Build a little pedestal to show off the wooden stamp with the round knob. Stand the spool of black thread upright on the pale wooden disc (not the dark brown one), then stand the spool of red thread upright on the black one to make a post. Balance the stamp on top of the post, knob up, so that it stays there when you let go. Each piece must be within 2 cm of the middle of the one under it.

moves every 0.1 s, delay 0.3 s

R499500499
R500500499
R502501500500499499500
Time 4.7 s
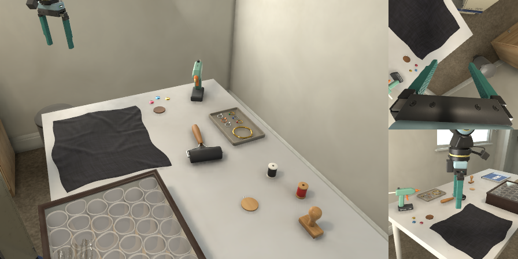C536 R384606521500600500407500537080e371503439

R510504502501497499500
R521507503502495499500
R532509504502494498500
R541511505502492497500e515513513
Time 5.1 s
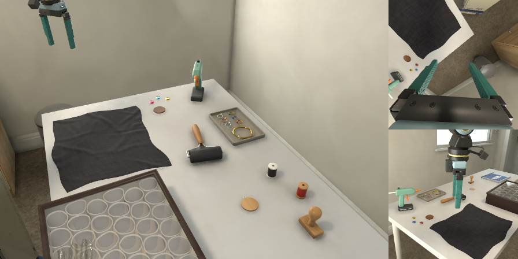C536 R386607521501600501406500535080e372503439

R551513504502490496500e518515514
R559515502502488495500e523517514
R569516499501487494500e528520513
R574518495501485493500e530522512
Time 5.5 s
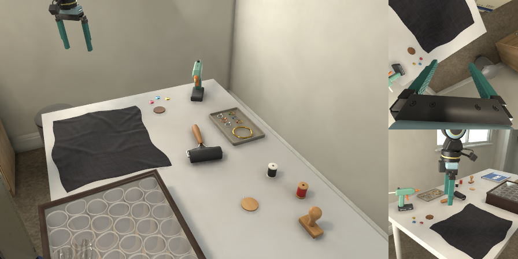C536 R404611523504600504403503523080e378507442

R580520489500484492500e533523510
R585521483499482490500e535524508
R589522476497481489500e537526506
R591522468495481489500e538528504
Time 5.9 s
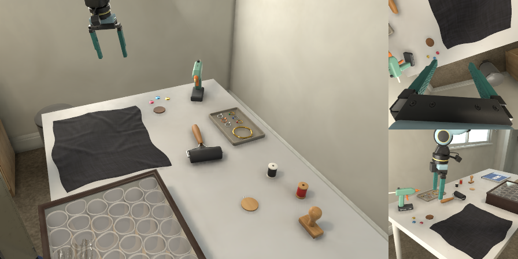C536 R437619521513599506401513501080e390514445

R591522461494480490500e539529501
R589522454492479489500e539530497
R586521447491479489500e538530494
R582521442489480490500e537531492
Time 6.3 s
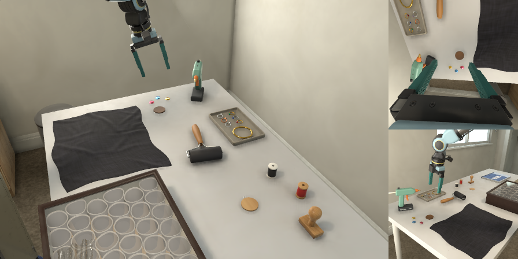C536 R477629507525597504408526471080e406524445

R577520438487480490500e536531490
R569519436486480491500e534531488
R563517435486481493500e531530486
R556516435486482494500e529530486
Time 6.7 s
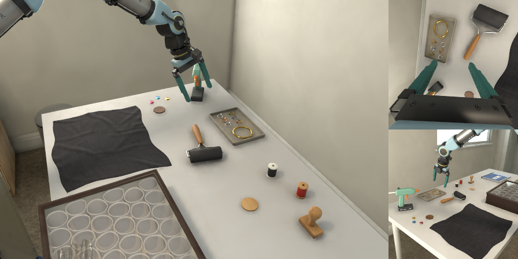C536 R513638483539592498426530440080e422535440

R547514439486484494500e525527486
R541513442486485495500e523526485
R534510449487487496500e519524487
R526509455489489498500e516522489
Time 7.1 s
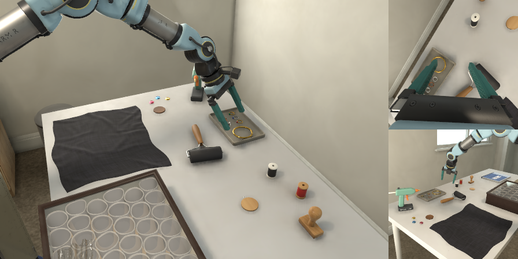C536 R538646455548587490447519417080e433545432

R520507462491491498500
R515505469492492498500
R510504479494495499500
R505502488497497500500
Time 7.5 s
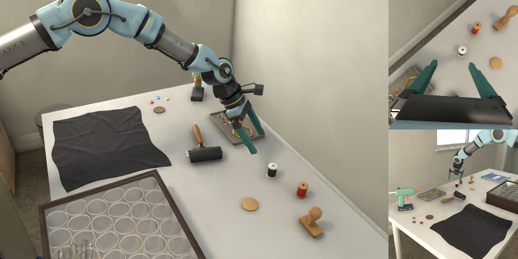C536 R551650435553583484463505407080e440551426

R501501494499499500500
hold
hold
hold
